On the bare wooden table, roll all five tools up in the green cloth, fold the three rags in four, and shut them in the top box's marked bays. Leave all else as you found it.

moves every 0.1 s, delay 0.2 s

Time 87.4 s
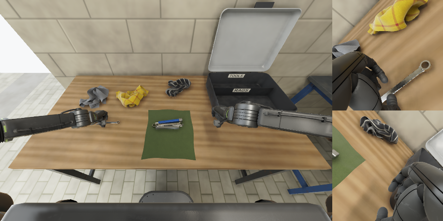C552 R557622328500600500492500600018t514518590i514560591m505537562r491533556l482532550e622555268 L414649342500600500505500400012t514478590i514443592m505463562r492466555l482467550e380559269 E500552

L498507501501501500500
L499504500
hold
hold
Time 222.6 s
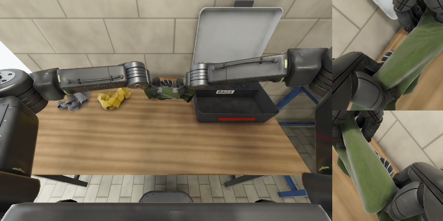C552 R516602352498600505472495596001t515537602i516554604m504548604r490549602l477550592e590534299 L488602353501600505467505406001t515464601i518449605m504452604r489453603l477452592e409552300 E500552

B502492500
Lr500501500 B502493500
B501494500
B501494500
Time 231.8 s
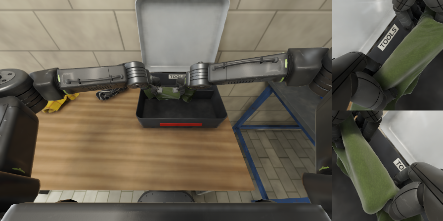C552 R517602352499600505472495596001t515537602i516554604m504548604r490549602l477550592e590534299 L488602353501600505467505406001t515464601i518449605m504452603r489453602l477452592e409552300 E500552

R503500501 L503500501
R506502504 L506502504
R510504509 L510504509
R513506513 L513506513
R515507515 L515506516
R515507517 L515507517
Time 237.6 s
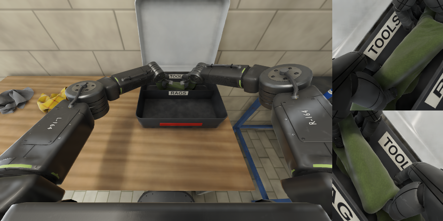C552 R527625389498600505472495596001t515537601i517554604m504548604r490549602l477550592e574553307 L498625390501600505466505406001t515464601i518449605m504452603r489454602l477452592e444567308 E500552

R500506501 L499506501
R500505502 L499506501
R500505502 L499505502
R500505501 L499505501
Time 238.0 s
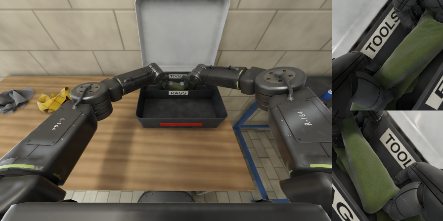C552 R527628390498600505472495596001t515537601i517554604m504548604r490549602l477550592e573555307 L498627391501600505466505406001t515464601i518449605m504452603r489454602l477452592e446568308 E500552

R500506501 L499505501
R500506500 L499506500
R500506499 L499506499
R500506498 L499506498
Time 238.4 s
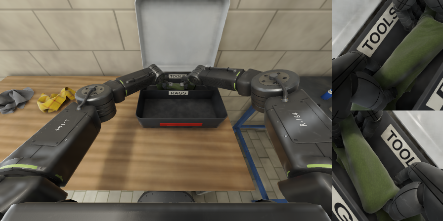C552 R527630392498600505472495596001t516537601i517554604m504548604r490549602l477550592e571558308 L498630393501600505466505406000t515464601i518450604m504452603r489454602l477452592e449569308 E500552

R499507498 L499507497
R499506498 L499506498
R499498498 L499498498
hold
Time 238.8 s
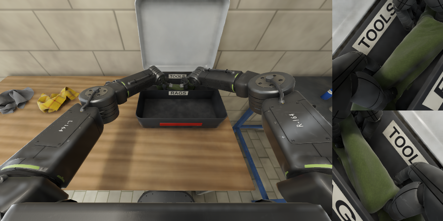C552 R527632392498600505472495596001t516537601i517554604m504548603r490549602l477550592e570559308 L498632393501600505466505406000t516464601i518450604m504452603r489453602l477452592e451571307 E500552

hold
hold
hold
hold
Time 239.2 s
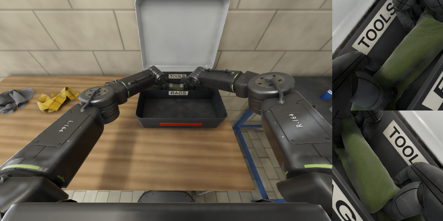C552 R527632392498600505472495596001t516537601i517554604m504548603r490548602l477550592e570559308 L498632393501600505466505406000t516464601i518450604m504452603r489453602l477452592e451571307 E500552

L499499497
R500500497t500514494i500487497m500499500r500501501l500501500 Lt500486493i499512496m500502499r500499500l500499500
Rt498499500i501495499m500504501r500505501l499505500 L499499496t498500500i499503499m499497501r500494500l500494500
R500499497t497489503i501500501m500506502r500506500l500506500 L499499496t497510503i500498501m499495502r500493500l500493500
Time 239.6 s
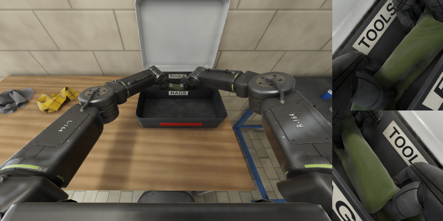C552 R527631392498600505472495596001t515537601i517554604m504548603r490549602l477550592e570559308 L498631393501600505466505406000t516464601i518450604m504452603r489453602l477452592e450571307 E500552

R500499497t497483502i501505500m500511502r500507500l500507500 L499499496t497516503i500492501m499490502r500489500l500490500
Rt498489501i501501500m500507502r500503500l500503500 L499499496t497512502i500496500m500495501r500496500l500496500
R499499497t498487500i500506500m500511501r500506500l500506500 L499499496t498515501i500491500m500493500r500493500l500493500
R499499496t499493500i500502500m500503500r500503500l500503500 Lt499507500i500498500m500499500r500499500l500498500
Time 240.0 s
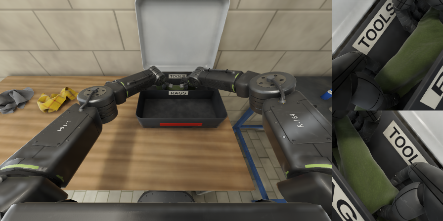C552 R528631392498600505472495596020t513524604i518557605m504556605r490555602l477557592e571559308 L498631393501600505466505406018t513475604i518444605m503444605r489444602l476443592e449570307 E500552

Rt499489499i500508500m500506500r500508500l500508500 L499498496t500508500i500495500m500495500r500494500l500493500
R500498496t500497500i500504500m500501500r500504500l500504500 L499498496t500501500i500499500m500498500r500497500l500497500
Rt500497500i500506500m500505500r500507500l500507500 L500498496t500504500i500494500m500493500r500492500l501492500
Ri500503500m500504500 L500499496t500499500i500497500m500497500r500497500l501497500
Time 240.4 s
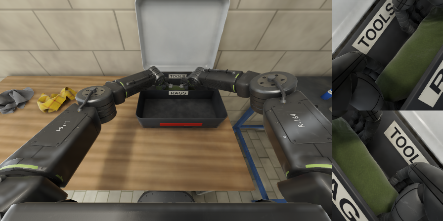C552 R527631391498600505472495596038t512512604i518563605m504562605r490562602l477564592e571559308 L498631392501600505466505406034t512486605i518439605m503439606r489439602l476437592e448570307 E500552

R500499497t501497500i500504500m500506500r500506500l500506500 L500499496t500504500i500493500m500493500r500493500l501494500
Rt501499500i500502500m500503500r500503500l500502500 L499499496t501501500i500498500m500498500r500498500l500499500
R499499497t500496500i500505500m500505500r500505500l500503500 L499499496t501506500i500494500m500494500r500493500l500494500
R499499497t500498500i500502500m500502500r500502500 L499498496t500502500i500499500m500499500r500499500l500499500
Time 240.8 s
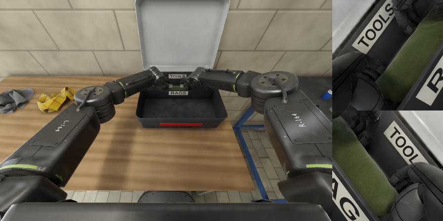C552 R528631391498600505472495596045t512510604i518568605m504568605r489568602l477570592e572558308 L498631391501600505466505406042t512488605i518433605m503433606r489433602l477431592e447570307 E500552

R499499496t500494500i500505500m500506500r500506500l500505499 Lt500506500i500494500m500494500r500494500l500496500
Rt500496500i500504500l500504499 L500498496t500505500i500495500m500495500l500496499
Ll500495499
Rm500501500
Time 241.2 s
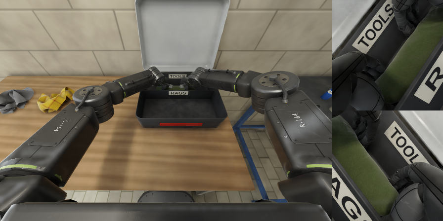C552 R527631390498600505472495596054t513506604i518572605m503573605r489573602l477574591e572558308 L498631391501600505466505406051t513493605i518429605m503429606r489428603l477427592e447570307 E500552

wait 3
R500498498 L499498498
R500496498 L499497498
R500494498 L499495498
R500492498 L499493498
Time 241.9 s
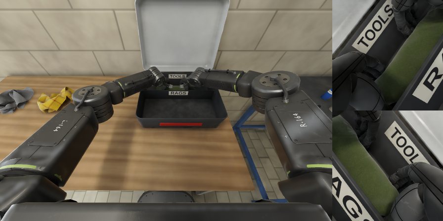C552 R527631390498600505472495596058t512504604i518574605m503575605r489575602l477576591e572558308 L498631390501600505466505406057t513496605i518426605m503426606r489426602l477424591e446570307 E500552

R500491498 L499492498
R499491498 L499491498
R500491498 L500491498
R500492498 L500491498
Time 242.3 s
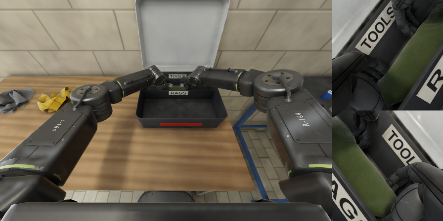C552 R528629390498600505472495596058t512504604i518574605m503575605r489575602l477576591e573557307 L498629390501600505466505406057t513496605i518426605m503426606r489426602l477424591e445569308 E500552

R500492498 L500491498
R500491499 L499491498
R500491499 L499491498
R500491498 L499492498
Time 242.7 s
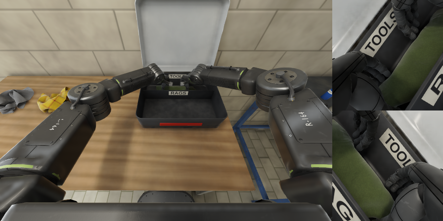C552 R528627390498600505472495596058t512504604i518574605m503575605r489575602l477576591e574556307 L498627390501600505466505406057t513496605i518426605m503426606r489426602l477424591e444568308 E500552

R499491498 L499492499
R499491498 L499492499
R500491498 L499491499
R500492498 L499491498
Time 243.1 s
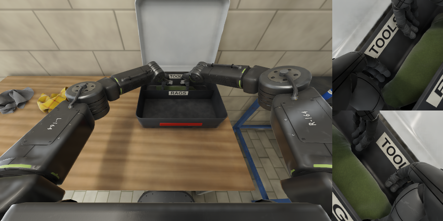C552 R528624390498600505472495596058t512504604i518574605m503575605r489575602l477576591e575554307 L498624390501600505466505406057t513496605i518426605m503426606r489426602l477424591e443567308 E500552

R500492498 L499491498
R500492498 L500492498
R500493499 L500494498
L500496498
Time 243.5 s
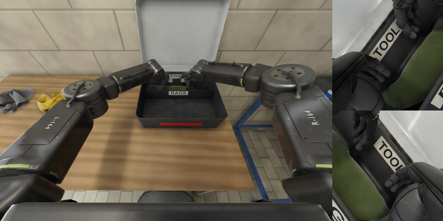C552 R528622390498600505472495596058t512504604i518574605m503575605r489575602l477576591e575553307 L498622390501600505466505406057t513496605i518426605m503426606r489426602l477424591e443566308 E500552

hold
R499498498
hold
hold
hold
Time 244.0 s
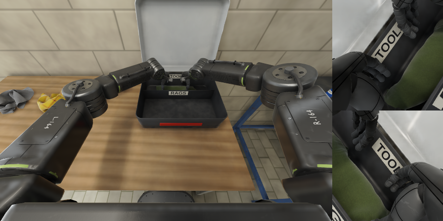C552 R528620390498600505472495596058t512504604i518574605m503575605r489575602l477576591e576552307 L498621390501600505466505406057t513496605i518426605m503426606r489426602l477424591e442565308 E500552

R500492498 L499492498
R501484498 L498483498
R503473498e503485499 L496471497
R505465497e506479497 L494463497
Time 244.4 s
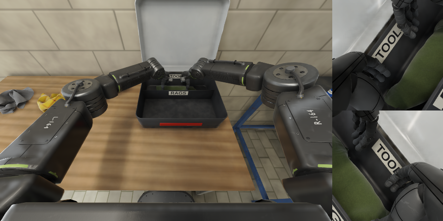C552 R528619390498600505472495596058t512504604i518574605m503575605r489575602l477576591e576552307 L498620390501600505466505406057t513496605i518426605m503426606r489426602l477424591e442565308 E500552

R508459497499500500500 L491458497e489479502
R512459496 L488458496499499500500e488479501
R517459496497499499500 L482458496498499500500e484478499
R521461496496498499500 L479461495497500500500e484478499
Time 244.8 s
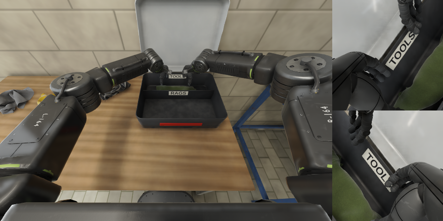C552 R530609390499600505472495596058t512504604i518574605m503575605r489575602l477576591e578546306 L496609390501600505466505406057t513496605i518426605m503426606r489426602l477424591e439560309 E500552

R520467496496497499500 L478467496496500501500e487482498
R516474496497497499500 L482475496e492488499
R511484497 L488485497
hold
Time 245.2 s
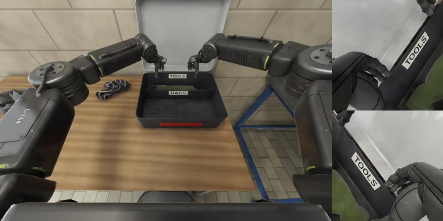C552 R536597389499600501470499595058t512504604i518574605m503575605r489575602l477576591e583540304 L490596389501600502467502406057t513496605i518426605m503426606r489426602l477424591e433552309 E500552

hold
hold
hold
R504499494501502500500i500499500m500499500r500499500 L499499495501499500500
R508499490503503500500t500502500i500498500m500498500r500498500l500499501 L497499490502498499500t500498500i500502500m500502500r500501500l500502500
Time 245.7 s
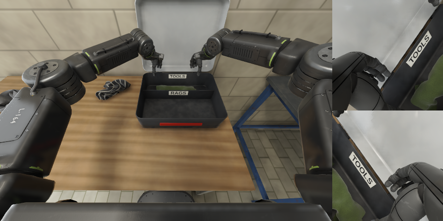C552 R538594389500600500469500595058t512504604i518574605m503575605r489575602l477576591e584539303 L488594389500600500467501406057t513496605i518426605m503426606r489426602l477424591e431551308 E500552

R516499484505505501500t500506500m500499500 L495499484504497498500t500496500m500501500
R520499479507507502500t500503500i500498500m500498500l500497501 L494499479506496498500t500499500m500502500r500502500l500502500
R524499475508508502500t500504500i500498500r500498500 L492499475507496497500t500497500i500502500r500502500
R524500474507508502500t500508500i500495500m500497500r500498500 L492499474507496497500t500491500i500505500m500504500r500502500l500501500
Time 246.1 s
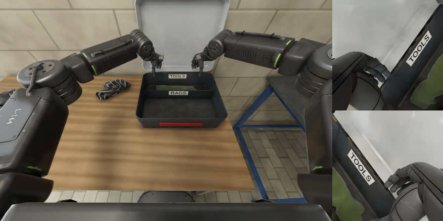C552 R540594387500600502471498596054t512506604i518573605m503573605r489574602l477576591e588537301 L487594387501600502468503405054t513494605i518427605m503427606r489426602l477426591e428551307 E500552

R521500477506507502500t500499500i500499500m500498500r500498500 L493500478506496498500t500499500i500501500m500501500
R516500482505505501500t500498500 L495500483505497499500t500494500i500504500m500503500
Rt500496500 L497500490503498499500t500504500i500499500m500500499
hold
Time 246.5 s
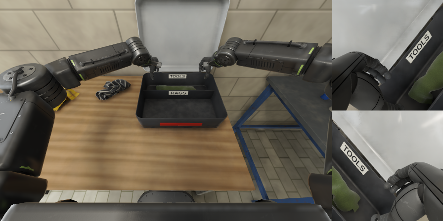C552 R548594380498599511480489597045t513512604i518569605m504571605r489572602l477573592e599536294 L485594380503599511473511404046t513488605i518431605m503430606r489428602l477427591e418551304 E500552

Lm500499500
hold
R500499498
hold
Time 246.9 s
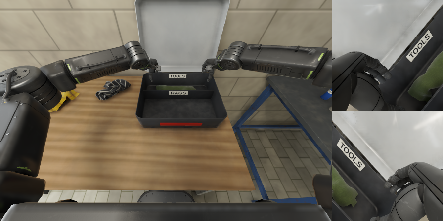C552 R550594378498599514483486597050t512508604i518571605m504571605r489571602l477573592e602536291 L484594378504599513475514404049t513492605i518430605m503429605r489428602l477427591e416552303 E500552

hold
hold
hold
L500500500
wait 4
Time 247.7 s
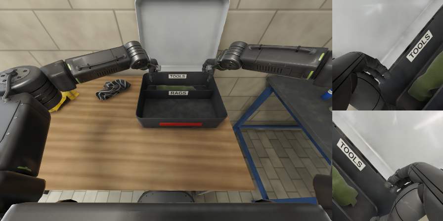C552 R551594378498599514482486597050t512508604i518571605m504571605r489571602l477573592e602536291 L484594378504599513475514404050t513492605i518430605m503429605r489428602l477427591e416552303 E500552

B500505500
B499514500
B499524500
L494499498 B498534500
B498543500
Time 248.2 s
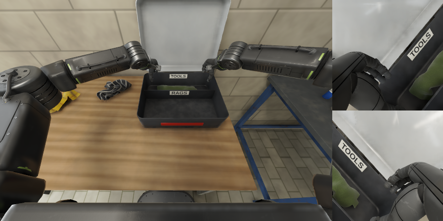C552 R550594378498599514483486597050t512508604i518571605m504571605r489571602l477573592e601536291 L484594378503599513475513404050t513492605i518430605m503429605r489428602l477427591e416552303 E500552

B498551500
B497557500
B497562500
B497566500
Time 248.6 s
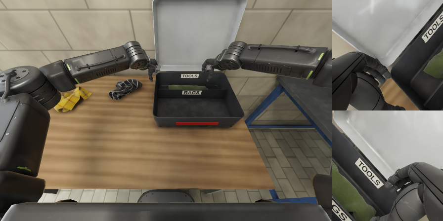C552 R550594378498599514482486597050t512508604i518571605m504571605r489571602l477573592e604536292 L484594378504599513475514404050t513492605i518430605m503429605r489428602l477427591e418552303 E500552

B497569500
B496571500
B496570500
B496567500
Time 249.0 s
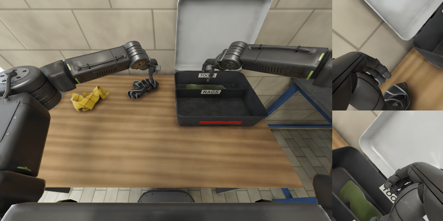C552 R550594378498599514482486597050t512508604i518571605m504571605r489571602l477573592e605536291 L484594378504599513475514404050t513492605i518430605m503429605r489428602l477427591e419552303 E500552

B497564500
L502499499 B497559500
B498553500
R501500499 B498545500
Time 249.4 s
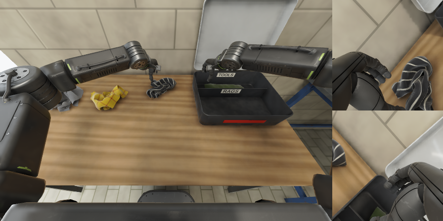C552 R551594378498599514482486597050t512508604i518571605m504571605r489571602l477573592e606536291 L484594378504599513475514404050t513492605i518430605m503429605r489428602l477427591e420552304 E500552

B498537500
B498527500
B499518500
hold
